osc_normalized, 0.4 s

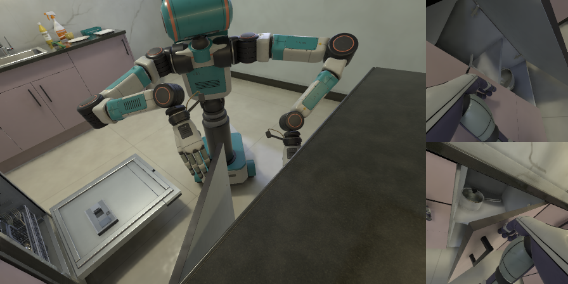R 568 -14 756, -7 15 -99, 96 27 -2, 93, tips 15 -10 122, 21 103 119, 4 105 123, -12 106 120, -28 102 98. L 521 282 554, 7 12 -99, -96 28 -4, 93, tips 15 10 122, 21 -103 119, 4 -105 123, -12 -106 119, -32 -104 97. Camera 1045 78 1208, -77 -9 -63, 1 99 -15

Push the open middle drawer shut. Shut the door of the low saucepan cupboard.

[0.143, 0.434, -0.060, 0.004, -0.100, 0.082, -1.00, 0.000, 0.000, 0.000, 0.000, 0.000, 0.000, 0.000, 0.000, 0.000, 0.000, 0.000, 0.000, 0.000, 0.000, 0.000, -0.039, 0.016, 0.009, -0.017, -0.009, -0.009, -1.00, 0.000, 0.000, 0.000, 0.000, 0.000, 0.000, 0.000, 0.000, 0.000, 0.000, 0.000, 0.000, 0.029, 0.008, 0.006]
